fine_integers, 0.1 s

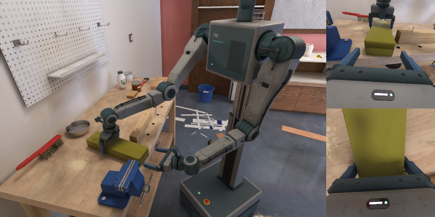R 755 -216 26, 9 -14 -99, -85 -53 0, 110. L 607 12 46, 53 -83 -16, -84 -54 0, 110. Camera 909 652 737, -44 -75 -50, -85 52 -3
75477,-21649,2592,26725,-14719,2321,10978,60708,1228,4566,17611,-9661,15007,11000

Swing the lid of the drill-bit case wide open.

75381,-21531,2754,26727,-14705,2278,11000,60662,1288,4637,17628,-9670,15001,11000
